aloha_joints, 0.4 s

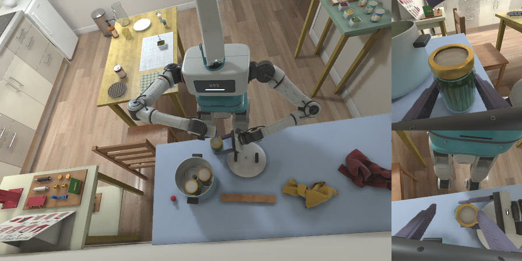R joints 105 21 -95 101 -57 90 -97, 326 -37 212, -33 3 -94, 8 100 0, 94. L joints 29 53 -66 122 -98 29 -40, 333 -3 53, 12 -87 -48, -99 -14 0, 77. Torso joints 366. Base. Camera 784 147 1161, -44 -23 -87, -15 97 -19
[0.512, 0.934, -1.151, 2.137, -1.712, 0.515, -0.697, 0.60, 1.833, 0.370, -1.666, 1.768, -0.993, 1.564, -1.692, 0.74, 0.366, 0.000, 0.000, 0.000]

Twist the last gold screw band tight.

[0.512, 0.933, -1.151, 2.137, -1.712, 0.515, -0.697, 0.53, 1.837, 0.298, -1.667, 1.792, -1.089, 1.572, -1.878, 0.74, 0.366, 0.000, 0.000, 0.000]
